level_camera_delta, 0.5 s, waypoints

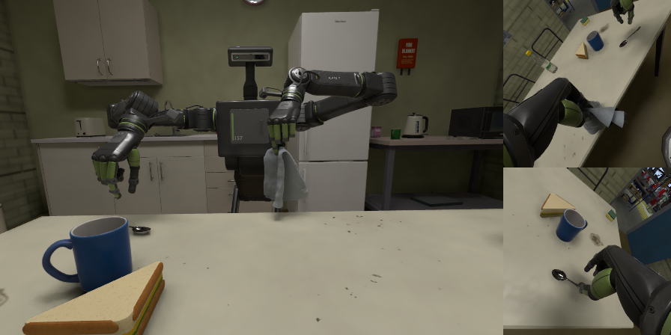R -294 140 501, 0 100 0, -24 0 -97, 14, tips 15 26 124, 15 68 125, 6 43 74, -10 40 66, -22 39 59. L 72 67 623, 0 100 0, 49 0 87, 0, tips 10 -37 124, 17 -50 125, 7 -45 63, -10 -43 56, -22 -42 51. Camera 989, 0 18 98, 100 2 0

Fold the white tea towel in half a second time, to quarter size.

R500500500500500500501t500500500i500500500m500500500r500500500l501500500 L465499530500459500501t506484495i502515494m500500500r500500500l501501501
